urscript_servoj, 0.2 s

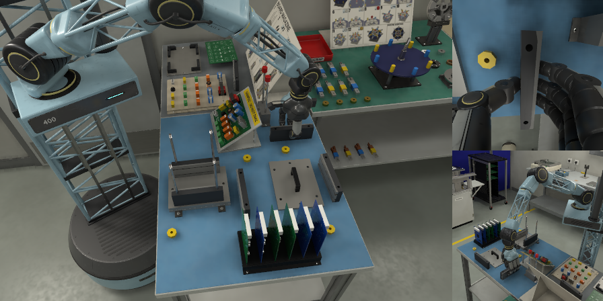R joints -42 62 27 81 -28 44 -75, 443 676 48, -8 4 -100, -88 47 9, 18, tips 0 -21 176, 30 19 178, 0 20 178, -30 20 178. Torso joints 630. Base. Camera 1076 29 928, -58 33 -75, 53 85 -4
servoj([-0.7291, 1.0775, 0.4790, 1.4210, -0.4893, 0.7702, -1.3047])
rq_move(225)
set_thumb([0.000, -0.021, 0.176])
set_index([0.030, 0.019, 0.178])
set_middle([0.000, 0.020, 0.178])
set_ring([-0.030, 0.020, 0.178])
set_torso([0.630])
set_base([0.000, 0.000, 0.0000])

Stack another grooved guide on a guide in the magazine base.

servoj([-0.7253, 1.0644, 0.4832, 1.4275, -0.4862, 0.7771, -1.3057])
rq_move(251)
set_thumb([0.000, 0.003, 0.165])
set_index([0.030, 0.005, 0.173])
set_middle([0.000, 0.007, 0.174])
set_ring([-0.030, 0.008, 0.173])
set_base([0.000, 0.000, -0.0002])
